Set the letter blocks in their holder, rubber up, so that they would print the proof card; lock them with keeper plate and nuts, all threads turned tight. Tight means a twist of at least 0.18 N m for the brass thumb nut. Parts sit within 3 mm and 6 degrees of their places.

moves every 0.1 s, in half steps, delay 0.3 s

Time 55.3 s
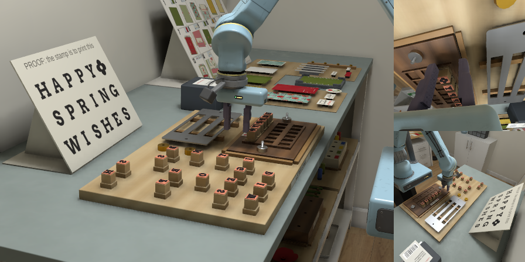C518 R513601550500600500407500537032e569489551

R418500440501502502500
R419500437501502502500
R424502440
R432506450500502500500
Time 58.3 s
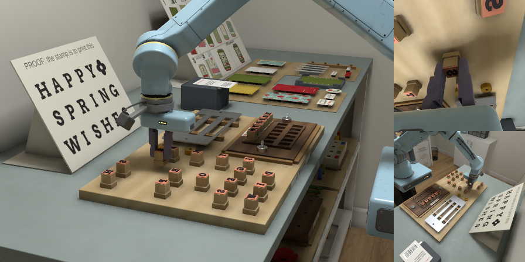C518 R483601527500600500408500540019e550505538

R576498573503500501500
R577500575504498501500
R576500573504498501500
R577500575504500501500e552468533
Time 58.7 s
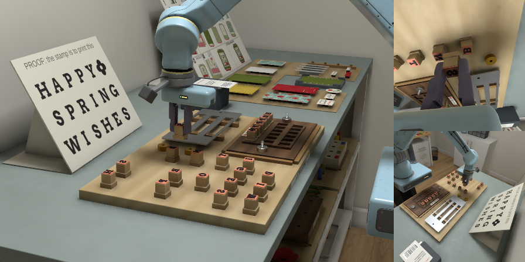C518 R495596539499600501408499540019e562493544

R579498574504500501500e551470531
R578498572505498502500e549472525
R577500575505498502500e548474523
R577500575504498501500e547480524
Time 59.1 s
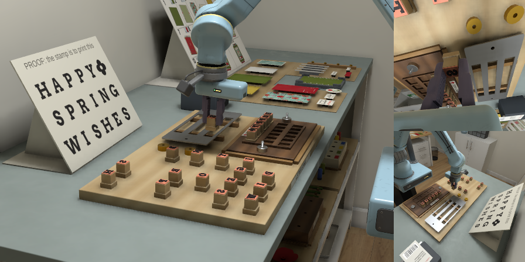C518 R512596555497600504408496539019e573486551

R577500575504500501500e547482524
R576500573505500502500e544482523
R576500573505498502500e545484525
R576502573504498501500e543488525
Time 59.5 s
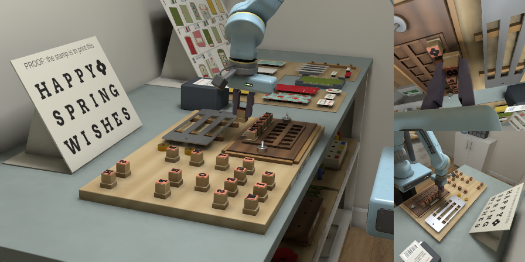C518 R529595571496600507407493537019e584481556

R569512565504500501500e530496526
R557522554504500501500
R535534532
R513538512503500501500
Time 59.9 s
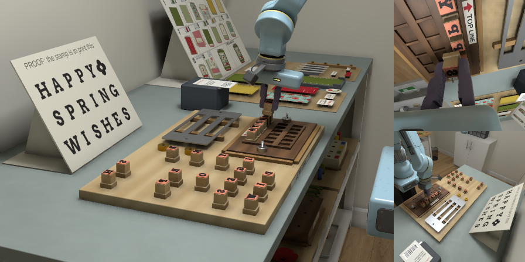C518 R547597589494599511407490536019e592479562

R501524504
hold
hold
hold
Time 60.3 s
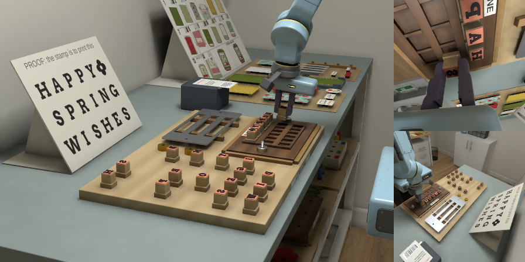C518 R552603593493599513407489535019e589481566

R499508498499500498500
R501514497
R501512496499500498500
R502506495495500498500
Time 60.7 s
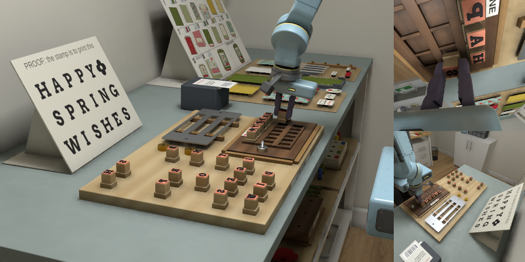C518 R552603594493599513407489535019e589482566

R502508499485500493500
R499512504477500489510
R499508503483500493508
R500502500493500498500
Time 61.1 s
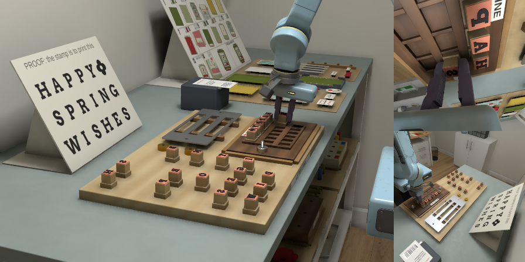C518 R552606593496600508407494536019e588483570

hold
hold
hold
R498494501
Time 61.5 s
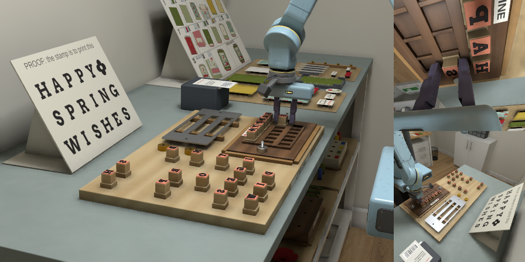C518 R552607593500600500407500536027e590485575

R496484499
R488474489
R478470474
R463478447
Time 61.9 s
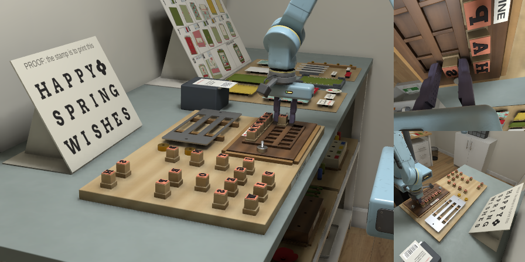C518 R552606593500600500407500536027e590485574

R448492425500500500505e473496465
R441500417500502500500e464502464
R441500417e461504461
R440500413e461506456
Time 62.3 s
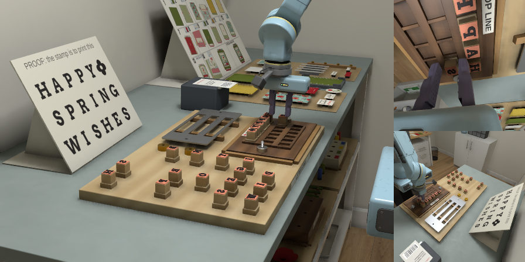C518 R544601582500600500407500536028e588483567

R441500415e461508456
R440500413500502500500e460510457
R441500415
R441500415
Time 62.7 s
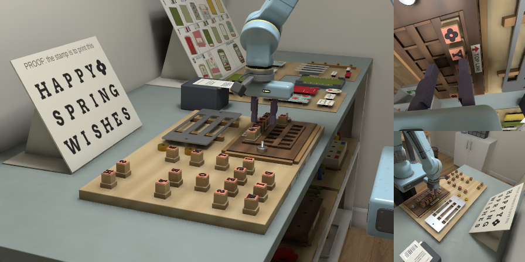C518 R531601564500600500407500537032e579484558

R440500413500502500500
R441500417
R441500415
R441500415498502501500
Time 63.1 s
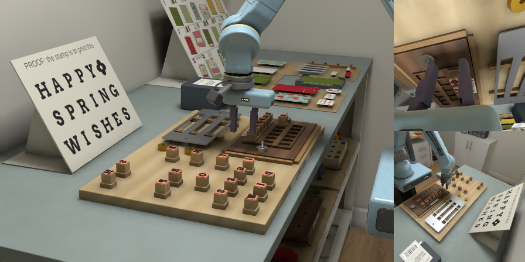C518 R520601547500600500407500538032e570487548

R443502414e463528462
R441500415e463530460
R441500417e463532456
R441500415501502502500e465536453
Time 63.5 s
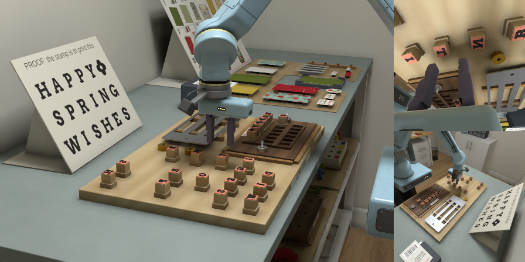C518 R507601528500600500408500540032e562492538

R441502417
R445502422
R450504429500500500500
R462510445
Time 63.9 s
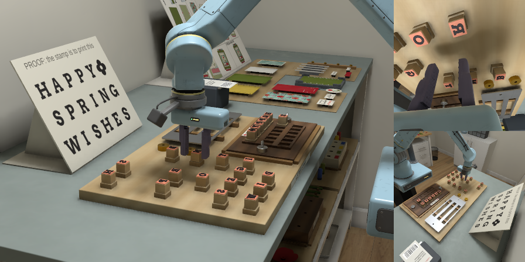C518 R492601507500600500409500541032e554500528

R474516462
R488512483
hold
hold
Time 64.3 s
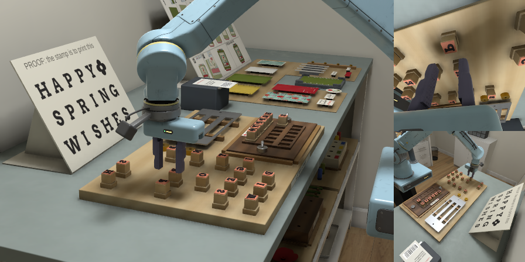C518 R484603494500600500409500541032e548508520

hold
R502516499
R504532499498500501496
R506532498
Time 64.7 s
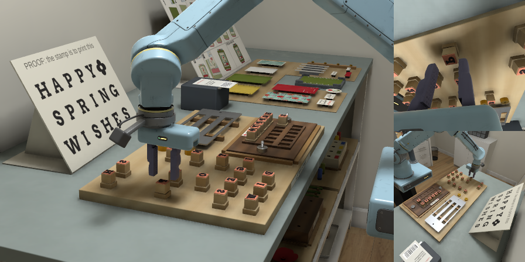C518 R483604494500600500409500541032e548509519

R506520498
R503508497
R500504500
hold
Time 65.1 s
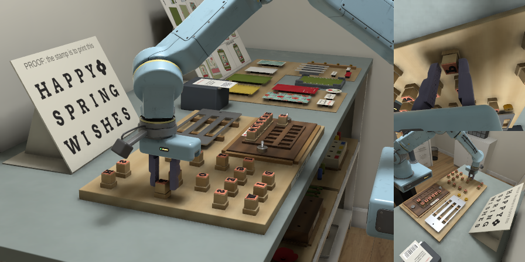C518 R484609494500600499409500541028e546511519

R500500500500500500488
hold
hold
hold
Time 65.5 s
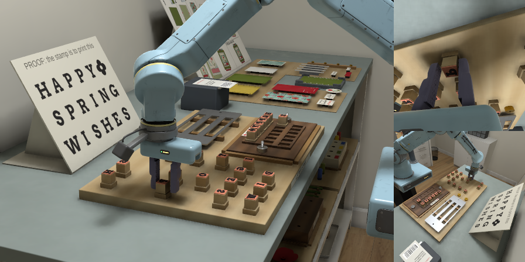C518 R484610493500600499409500541022e546511519

hold
R500500500500500500496
hold
hold
R500474500
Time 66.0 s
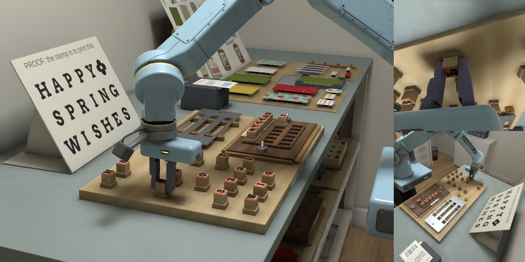C518 R484610493500600499409500541019e546511519

R503448503
R516434522e529456524
R530440544
R548460570
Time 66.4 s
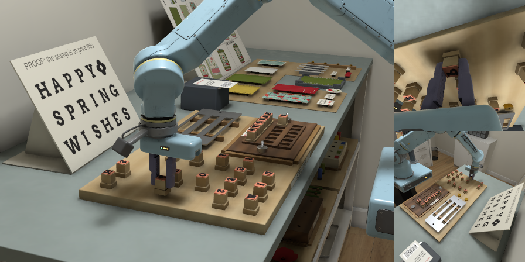C518 R485604494500600499409500541019e548508519

R558486581503500501500
R563498590
R565500590504498501500
R566500591
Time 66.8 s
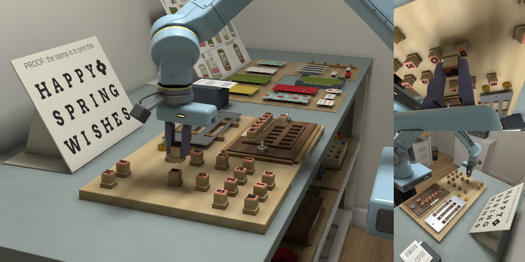C518 R494596507499600500409499541019e557497528

R563500590504500501500e541468545
R561500591504498501500
R563500590504498501500
R564500588504498501500
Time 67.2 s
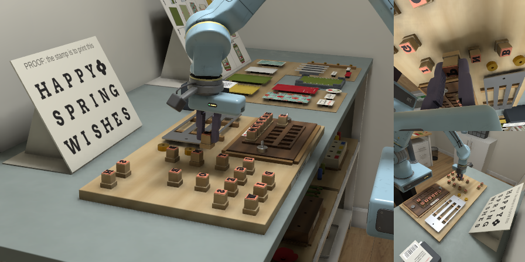C518 R508596527498600503408497540019e567488537

R563500590504500501500
R563500590504500501500
R563500590504498501500
R563498590505498502500
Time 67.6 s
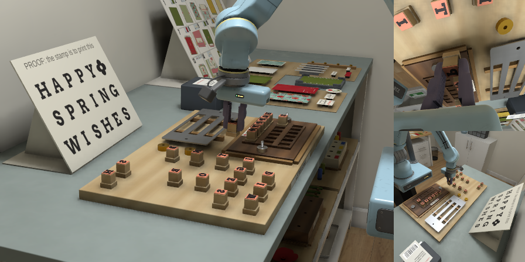C518 R522596547497600506408495538019e577483545

R563498590505498502500
R565500590e539490539
R563502590504500501500e538494542
R555512580504500501500
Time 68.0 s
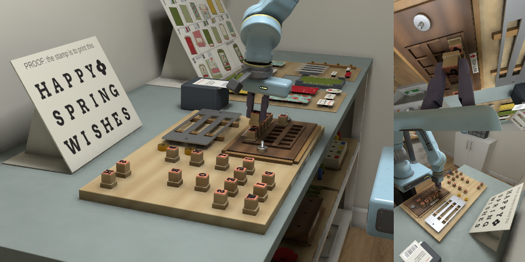C518 R538596570495599509407492536019e585479551

R546522565504498501500
R526532539
R512538517
R503524503
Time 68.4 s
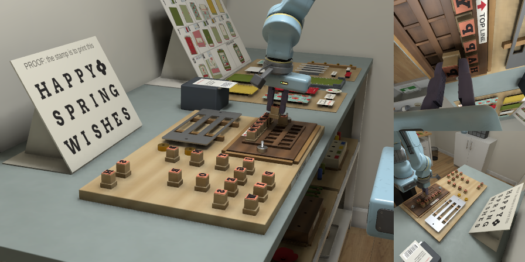C518 R548598585494599512407490536019e591479560

R500508500
hold
hold
R500506500
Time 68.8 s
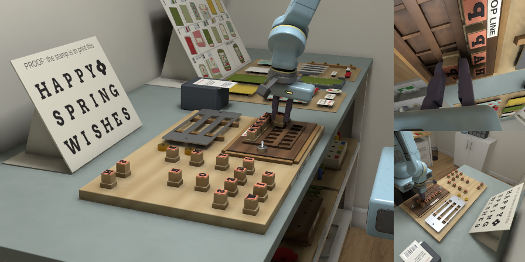C518 R550603587494599512407490535019e587481562

R502510499
R501510497
R502508495497500499500
R501510497487500494500
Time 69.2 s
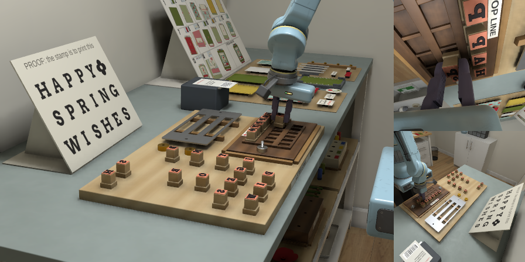C518 R550605587494599512407490535019e586482563

R499512503475500490510
R499508503480500492508
hold
hold
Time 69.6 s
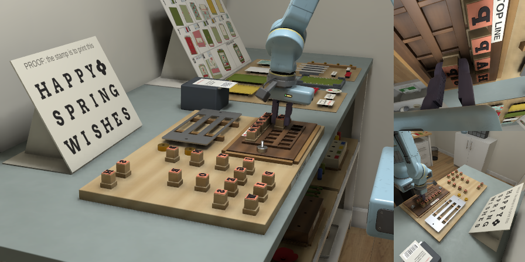C518 R550607587499600501407499536024e587484570

hold
hold
hold
R499494503
